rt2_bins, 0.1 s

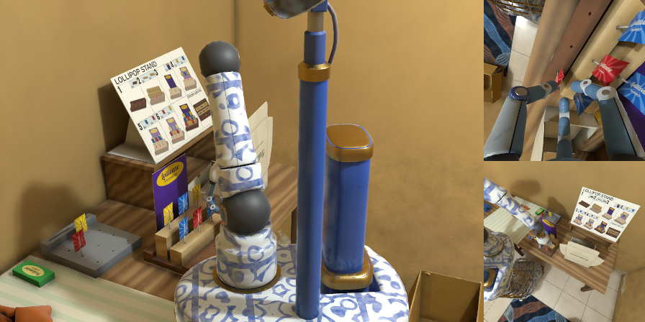R 123 -384 136, 8 -4 -100, 82 -56 9, 25, tips 0 -21 147, 17 10 146, -18 10 146. Base. Camera 152 1219 1038, -5 -90 -43, -100 6 0

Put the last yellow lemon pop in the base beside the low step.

0 139 139 136 127 130 128 209 128 128 128 128 128 128 128 128 128 128 128 128
